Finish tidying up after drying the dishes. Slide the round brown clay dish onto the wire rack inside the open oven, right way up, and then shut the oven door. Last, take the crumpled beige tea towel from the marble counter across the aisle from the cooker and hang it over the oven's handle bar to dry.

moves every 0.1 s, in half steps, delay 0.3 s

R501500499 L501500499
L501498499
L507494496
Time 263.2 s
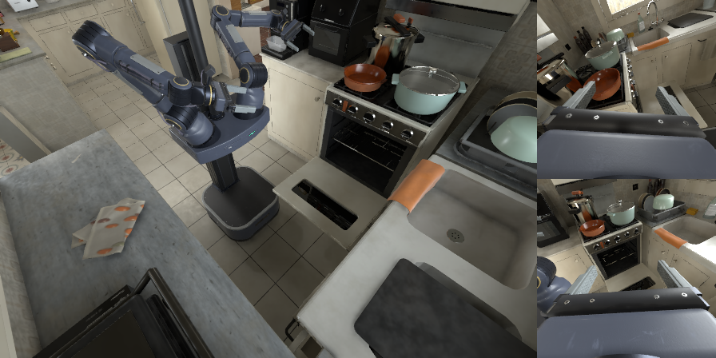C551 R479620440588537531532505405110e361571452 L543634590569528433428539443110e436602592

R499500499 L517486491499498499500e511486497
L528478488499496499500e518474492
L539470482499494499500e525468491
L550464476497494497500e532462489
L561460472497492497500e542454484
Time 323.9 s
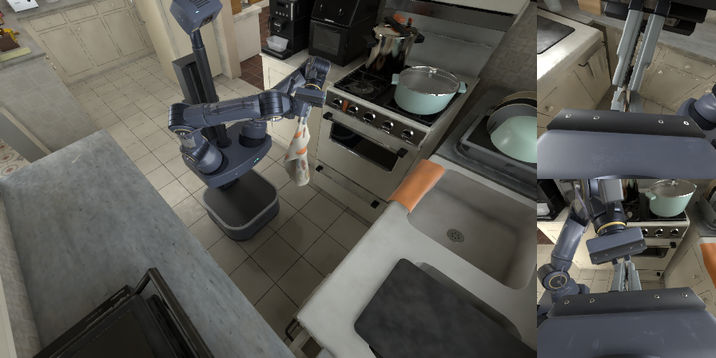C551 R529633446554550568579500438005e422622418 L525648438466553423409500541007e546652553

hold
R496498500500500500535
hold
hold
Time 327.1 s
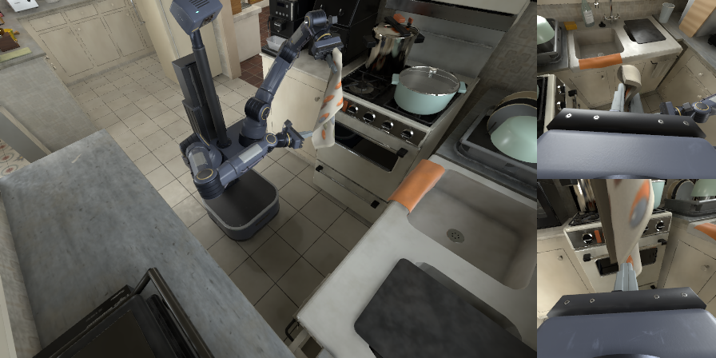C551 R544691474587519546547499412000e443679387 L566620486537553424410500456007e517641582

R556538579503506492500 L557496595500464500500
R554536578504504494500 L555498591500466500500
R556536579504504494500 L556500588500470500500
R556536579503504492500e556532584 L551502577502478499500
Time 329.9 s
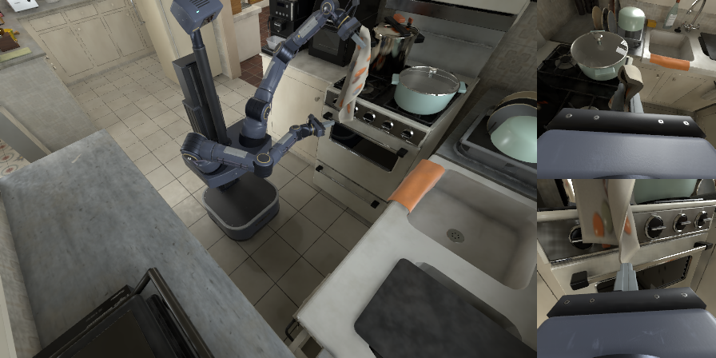C551 R580715523593503537537500407000e483704436 L604622537567553448438500421007e513646589

hold
hold
hold
hold
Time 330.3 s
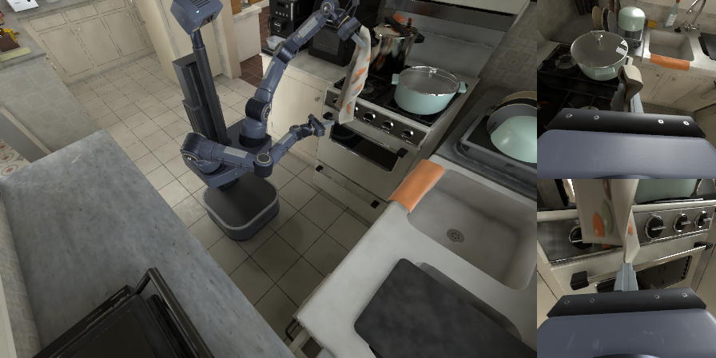C551 R580715523593503537537500407000e483704436 L604622537567553448438500421007e513646589

hold
hold
hold
hold
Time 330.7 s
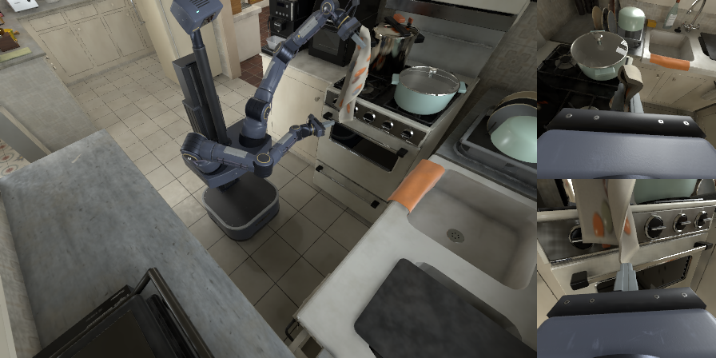C551 R580715523593503537537500407000e483704436 L604622537567553448438500421007e513646589

hold
hold
hold
hold
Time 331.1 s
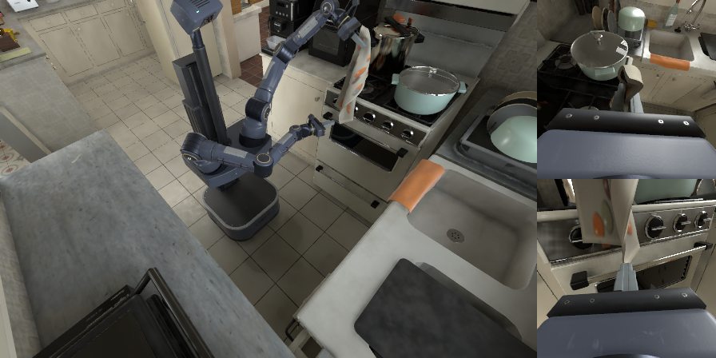C551 R580715523593503537537500407000e483704436 L604622537567553448438500421007e513646589

hold
hold
hold
hold
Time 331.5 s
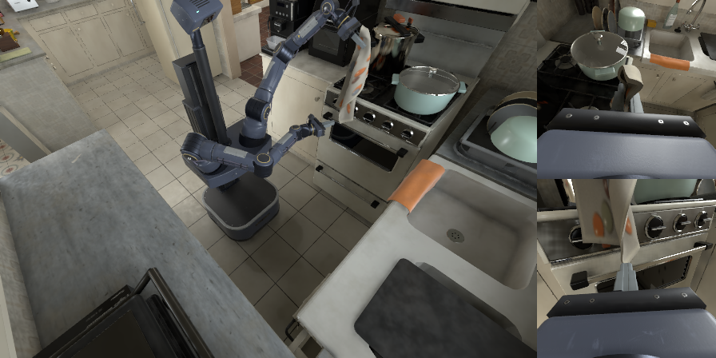C551 R580715523593503537537500407000e483704436 L604622537567553448438500421007e513646589

hold
hold
hold
hold
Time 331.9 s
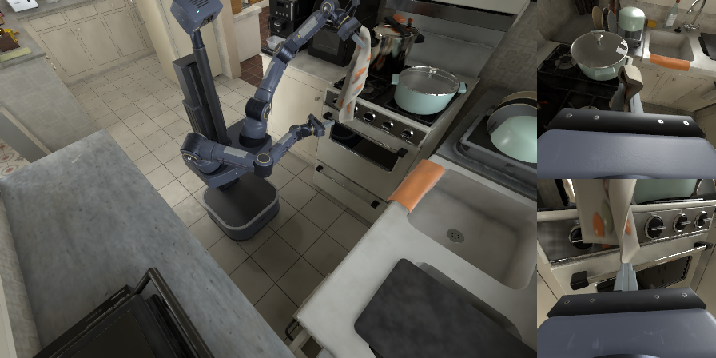C551 R580715523593503537537500407000e483704436 L604622537567553448438500421007e513646589

hold
R520498508e510482524 L496504502
R545500518e514480547 L496510502
R561498526 L496508502
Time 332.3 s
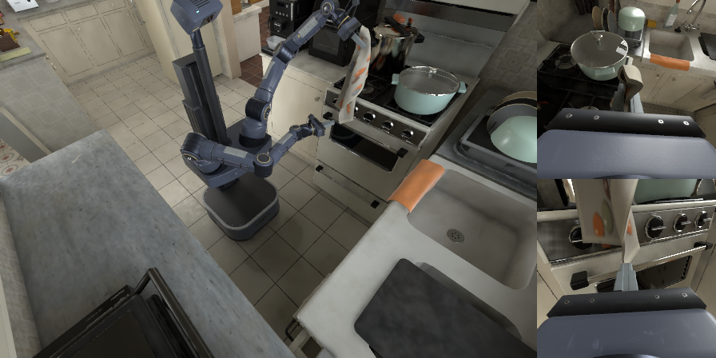C551 R580715523593503537537500407000e483704436 L604622537567553448438500421007e513646589

R565498524
R558500523
R548500521
R542500517
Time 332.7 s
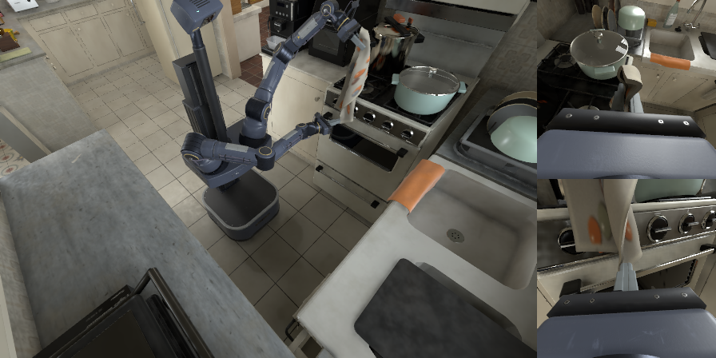C551 R593715528593503537537500407000e486701449 L604624538567553448439500421007e513647590

R537500516 L498500501
R520512510 L498510501
R504522503 L497520499
R497524499 L496526500
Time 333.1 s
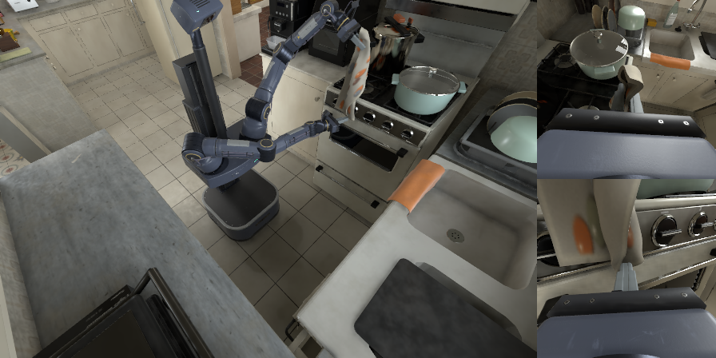C551 R603716532593503537537500407000e486703463 L604624538567553448439500421007e513647590

R494520496e499512503 L496526500
R469510491e504490458 L496522502
R442498477e506470417 L497518499
R418496464e498468394 L497518499
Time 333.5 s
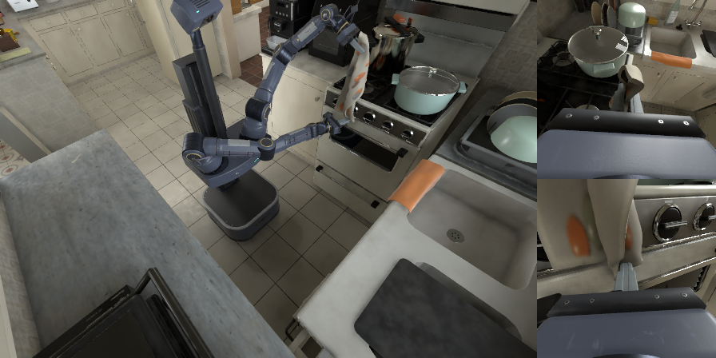C551 R603721532593504537537500407000e485707466 L604630538567553448439500421007e512650593

R403496456500500500510e488474388 L496524502
R399492449499498503506 L497538504499494498500
R405488442497498504509 L500552504499488498500
R414482428497498504500 L502562504500486500500
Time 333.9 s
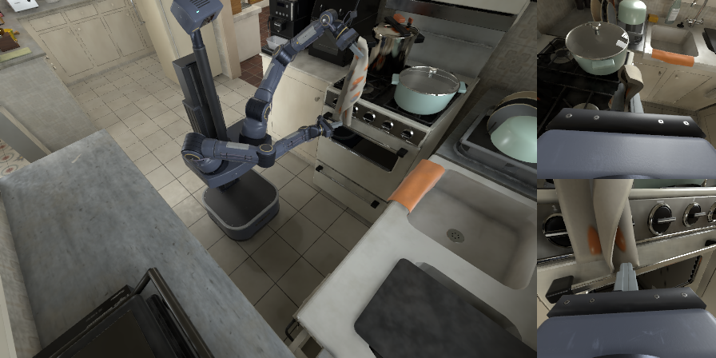C551 R585721524593503537537500407000e485701444 L604636538567553448439500421007e511653596

R425478423496496506513 L500564504500484500500
R430474416497494508500 L500568504500482500500
R436472413495494509506 L496568502500478500500
R437472413495494509500e437438417 L491566495500474500500
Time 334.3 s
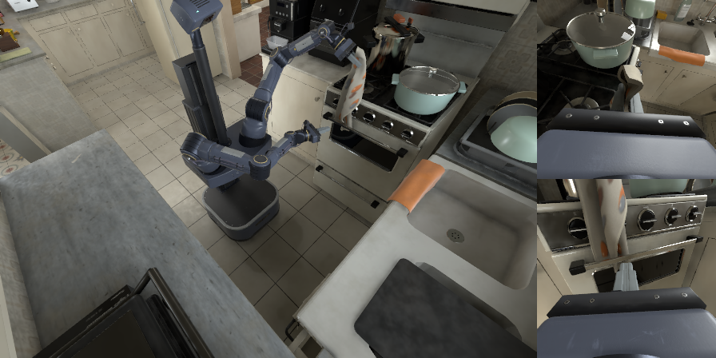C551 R569718511592507539539500408013e478695422 L605648538572553455446501416007e506657600

R437470411495494509506e428432420 L487564491500470500500e463470498
R437472413495494509500e420438428 L483560488500466500500
R439472412495494509506e412440434 L482558486498464501500
R437470411495494509500e405440442 L480556485498464501500
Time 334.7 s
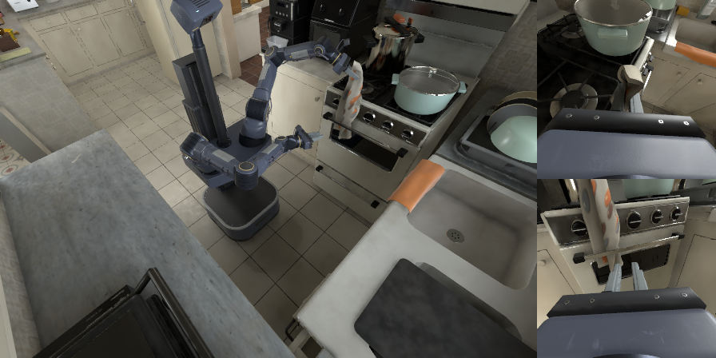C551 R556712492589514542543500410025e464682403 L604663537579553468463501407007e498655602

R437470411495494509506e397442448 L480554487500464500500
R437470411495494509500e392446457 L484548490500468500500
R437472413496494506503e389452465 L487536491498476501500
R447476428496494506500e407462478 L491518495498486501500
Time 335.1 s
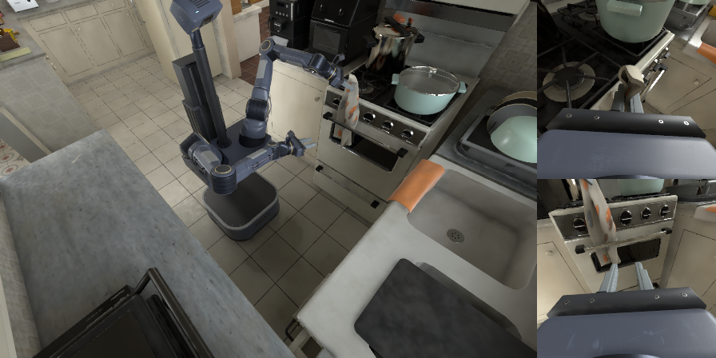C551 R541706470586523546547500412037e444670390 L600677534585553492490501400007e494641594

R458480445496496506500
R475486468
hold
hold
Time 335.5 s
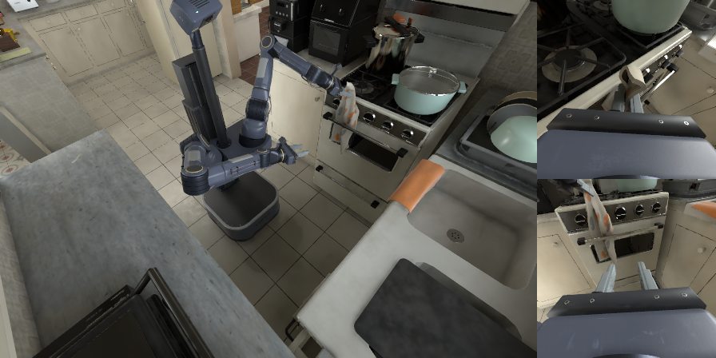C551 R531702457584527547549500413040e423661384 L599681533585553499498500400007e496637590

hold
hold
hold
hold
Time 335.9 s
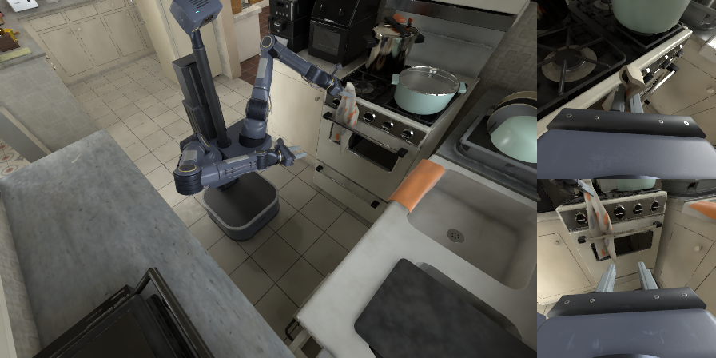C551 R531702456583528548550500413040e422661384 L599681533585553498498500400007e496637590

hold
hold
hold
L490520489501496497500
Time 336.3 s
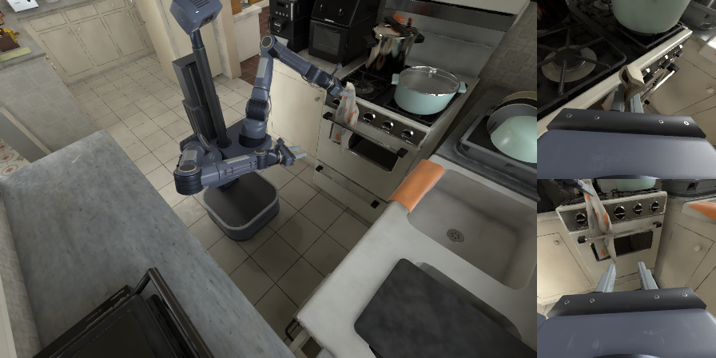C551 R531701456583528548550500413040e422661384 L599681533585553498498500400007e496637590

L482544477501492497500
L477560467499490498500e536484469
L474570461499490498500e549490467
L473570458e558496463
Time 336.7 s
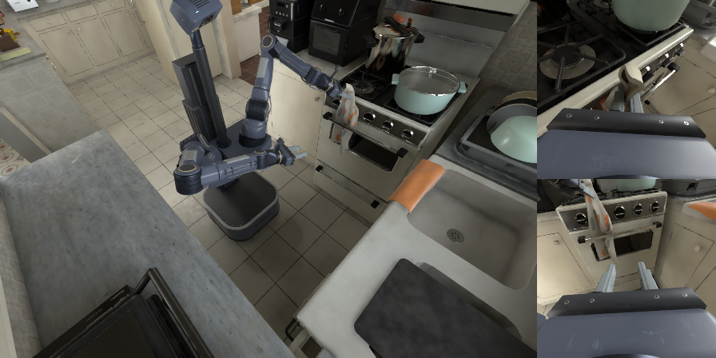C551 R531701456583528548550500413040e422661384 L598686531585552501501500400007e498635587

L471566454501496497500e566504470
L468560449499500498500
L467558445499506498500
L469560446501510497500
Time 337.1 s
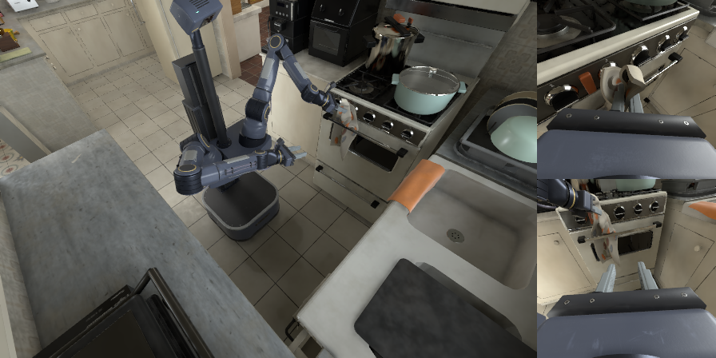C551 R531701456584528548550500413040e422661384 L591703520586550504505500400007e510634580

L475566448501514497500
L484572454499518498500
L491578462499522498500
L497580475498522496500
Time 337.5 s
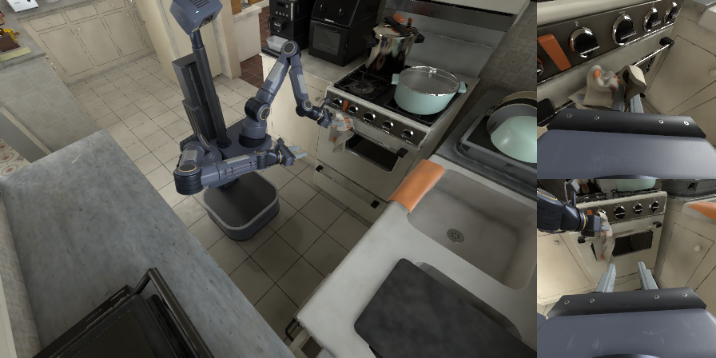C551 R531701456584528548549500413040e422661384 L586715510587549498498501400007e527645577

L501580484498520496500
L505574493499518498500e516574519
L506560499499516498500e504554518
L503534501
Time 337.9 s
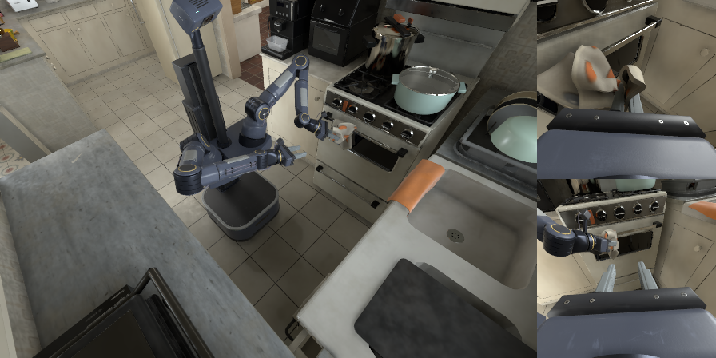C551 R531701456583528548550500413040e422661384 L586732504587547485483500401007e537665580

hold
hold
hold
hold
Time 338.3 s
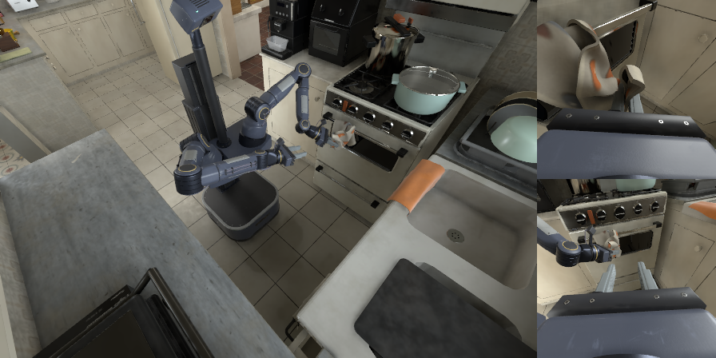C551 R531701456583528548550500413040e422661384 L587741503586546479477500403007e538673582

hold
hold
hold
hold
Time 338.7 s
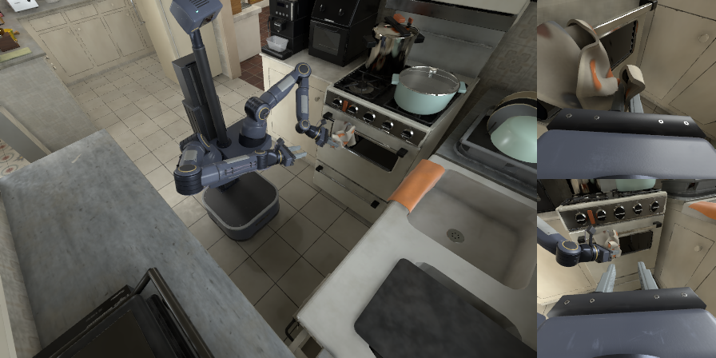C551 R531701456583528548550500413040e422661384 L587741503586546479477500403007e538673582

hold
hold
hold
hold
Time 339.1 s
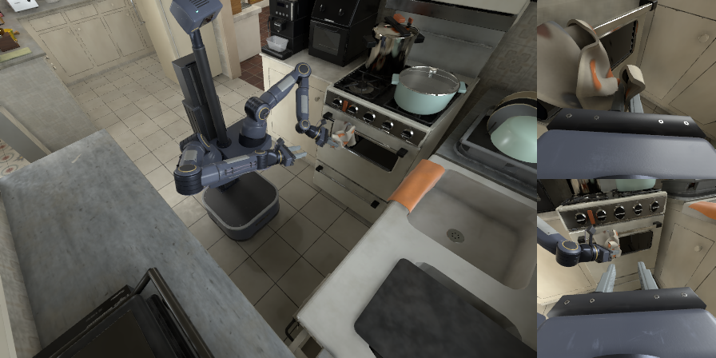C551 R531701456583528548550500413040e422661384 L587741503586546479477500403007e538673582

hold
hold
hold
L497498499500502500538
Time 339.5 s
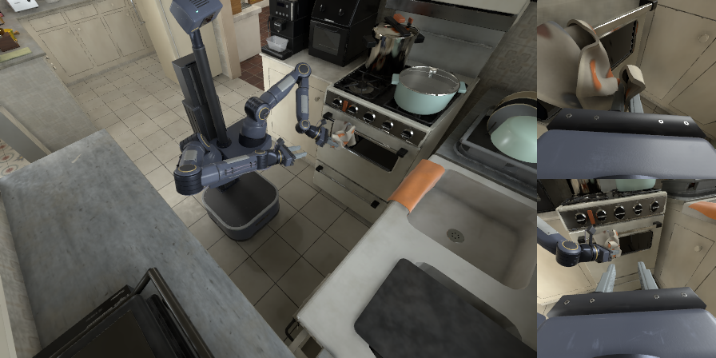C551 R531701456583528548550500413040e422661384 L587741503586546479477500403007e538673582

hold
hold
hold
hold
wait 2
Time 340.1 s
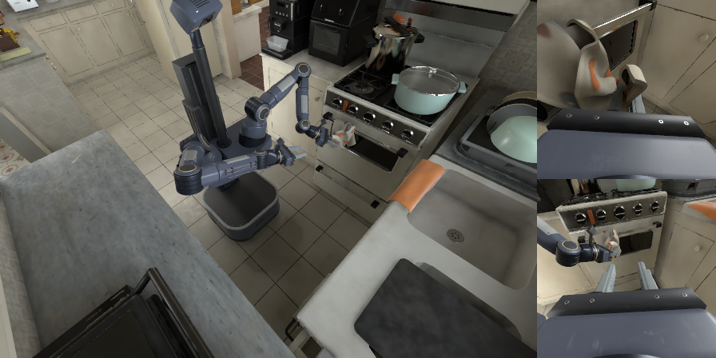C551 R531701456583528548550500413040e422661384 L587741503586546479476500403025e538673583

hold
hold
L487492502
L468480502
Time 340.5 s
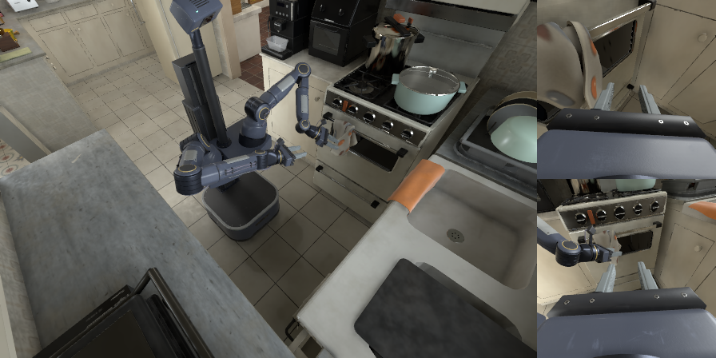C551 R531701456583528548550500413040e422661384 L587741503586546479476500403045e538673583

L453470505
L445464507
L441464507e487468495
L440464505e488466495
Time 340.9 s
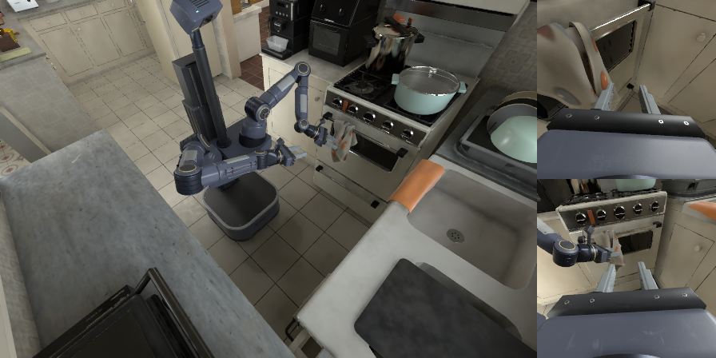C551 R531701456583528548550500413040e422661384 L583738504586546479476500403045e536670583

L446468504e491472495
L453470505e490476494
L466478503e493484495
Le498494496
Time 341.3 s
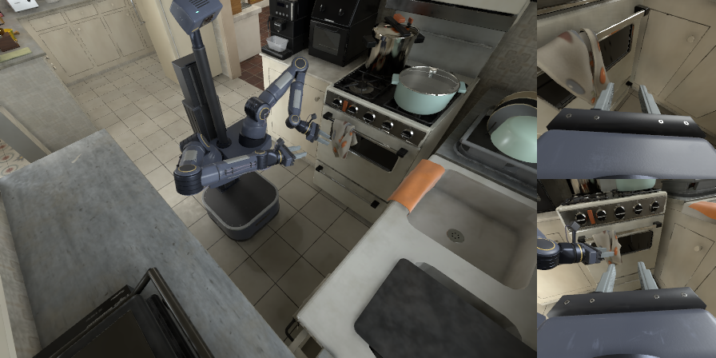C551 R531701456583528548550500413040e422661384 L570731505586546478476500403045e533663583

hold
hold
hold
L498498501
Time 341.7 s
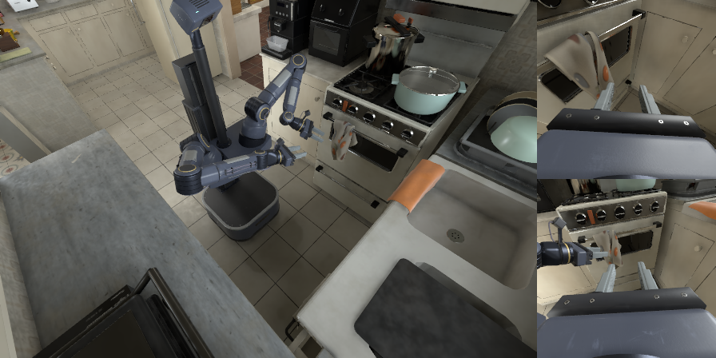C551 R531701456583528548550500413040e422661384 L565727505586546479476500403045e533661583

hold
hold
hold
hold
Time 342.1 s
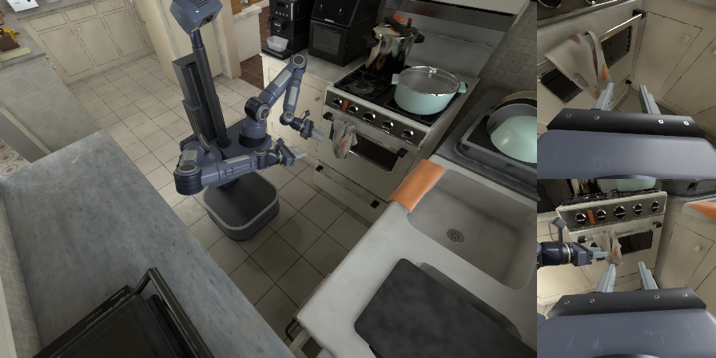C551 R531701456583528548550500413040e422661384 L565727506586546479476500403045e532661583

hold
hold
hold
hold
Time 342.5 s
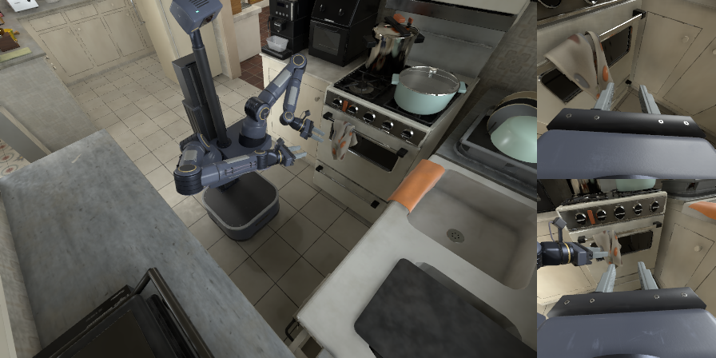C551 R531701456583528548550500413040e422661384 L565727506586546479476500403045e532661583

hold
hold
hold
hold
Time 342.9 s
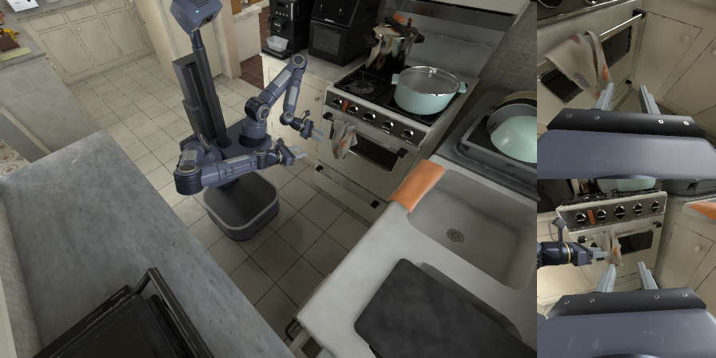C551 R531701456583528548550500413040e422661384 L565727506586546479476500403045e532661583

hold
hold
hold
hold
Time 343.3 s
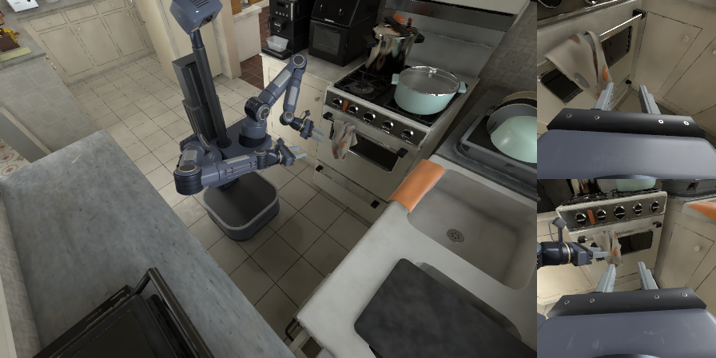C551 R531701456583528548550500413040e422661384 L565727506586546479476500403045e532661583

hold
hold
hold
hold
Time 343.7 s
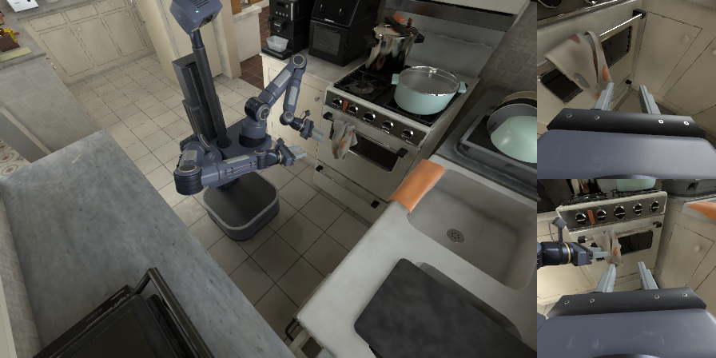C551 R531701456583528548550500413040e422661384 L565727506586546479476500403045e532661583

done
